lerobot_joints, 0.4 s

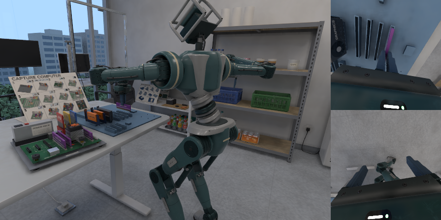R joints 93 134 -78 131 -82 102 -118, 141 -498 188, 1 1 -100, -91 -42 -1, 110. L joints 81 49 -84 103 83 -90 69, 461 217 91, 1 0 -100, 25 -97 0, 6. Torso joints 312. Base. Camera -645 826 413, 72 -64 -28, -66 -75 3
{"right_j1.pos": 93.5, "right_j2.pos": 134.5, "right_j3.pos": -78.2, "right_j4.pos": 130.8, "right_j5.pos": -81.9, "right_j6.pos": 101.7, "right_j7.pos": -117.8, "right_grip.pos": 100, "left_j1.pos": 80.5, "left_j2.pos": 48.6, "left_j3.pos": -84.5, "left_j4.pos": 103.0, "left_j5.pos": 83.1, "left_j6.pos": -89.7, "left_j7.pos": 68.6, "left_grip.pos": 5, "t1.pos": 311.9, "forward.pos": 0.0, "left.pos": 0.0, "turn_left.pos": 0.0}

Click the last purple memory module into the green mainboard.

{"right_j1.pos": 93.5, "right_j2.pos": 134.5, "right_j3.pos": -78.3, "right_j4.pos": 130.8, "right_j5.pos": -82.0, "right_j6.pos": 101.6, "right_j7.pos": -117.9, "right_grip.pos": 100, "left_j1.pos": 84.3, "left_j2.pos": 60.1, "left_j3.pos": -82.3, "left_j4.pos": 112.0, "left_j5.pos": 88.1, "left_j6.pos": -93.6, "left_j7.pos": 65.1, "left_grip.pos": 0, "t1.pos": 312.4, "forward.pos": 0.0, "left.pos": 0.0, "turn_left.pos": 0.0}
